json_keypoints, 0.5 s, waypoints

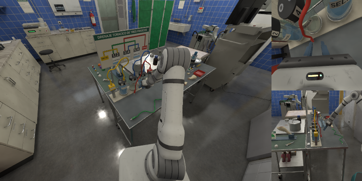R 668 -8 99, 42 46 -78, 23 -89 -40, 28. Base. Camera 5 139 700, 72 -10 -69, -14 -99 0
{"arm": {"points": [617.9, -63.6, 193.3, 662.4, 13.3, 109.0, 673.5, -29.4, 89.7]}, "base": [0.0, 0.0, 0.000]}

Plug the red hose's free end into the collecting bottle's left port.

{"arm": {"points": [618.2, -38.3, 184.1, 659.8, 39.6, 99.4, 669.0, -2.8, 78.5]}, "base": [0.2, 0.0, 0.000]}
